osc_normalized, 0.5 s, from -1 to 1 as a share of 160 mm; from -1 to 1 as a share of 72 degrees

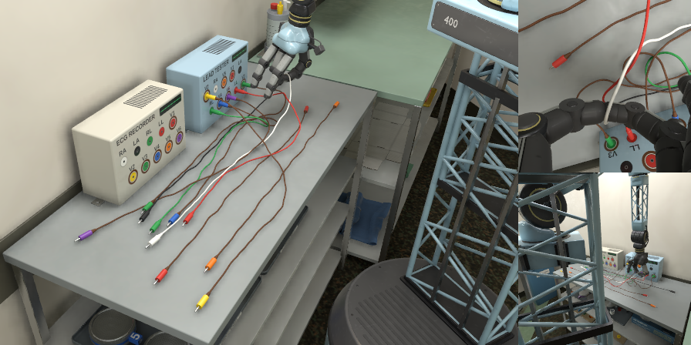R 264 -512 121, 7 -11 -99, 98 18 5, 0, tips 0 -10 157, 30 95 177, 0 6 159, -30 95 176. Base. Camera 1052 678 790, -42 -70 -57, -87 49 4

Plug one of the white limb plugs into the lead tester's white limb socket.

[-0.032, -0.033, -0.010, 0.001, -0.002, -0.127, 1.00, 0.000, 0.000, 0.000, 0.000, 0.000, 0.000, 0.000, 0.000, 0.000, 0.000, 0.000, 0.000, 0.000, 0.000, 0.000]
